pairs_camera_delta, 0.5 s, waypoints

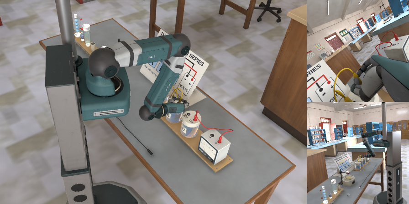R 141 -14 1667, 30 -42 86, 93 32 -17, 1, tips 18 35 107, 19 56 108, 6 45 63. Base. Camera 1293, 5 -72 -69

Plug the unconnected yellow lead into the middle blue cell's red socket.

position x=-2 y=+0 z=+6 rotation rx=-0.5 ry=+4.1 rz=-5.8 grip=-1 thumb thumb_x=+1 thumb_y=+7 thumb_z=-3 index index_x=+1 index_y=-7 index_z=-4 middle middle_x=+0 middle_y=+0 middle_z=+0 | base forward=+0 left=+0 turn_left=+0.0
